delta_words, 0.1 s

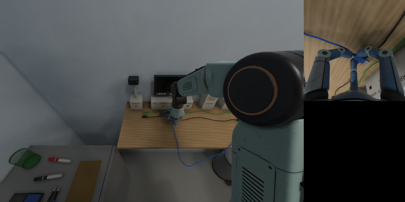R 132 565 400, 0 100 0, 9 0 100, 14, tips 0 -13 132, 15 7 133, -14 6 133. Base. Head 0 44. Camera 591, 0 70 72, 100 0 0

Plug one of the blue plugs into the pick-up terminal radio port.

R left 1 up 16 away 19 tipaway 1 ccw 3 close 14t500503498i492497496m508497496 B500500500
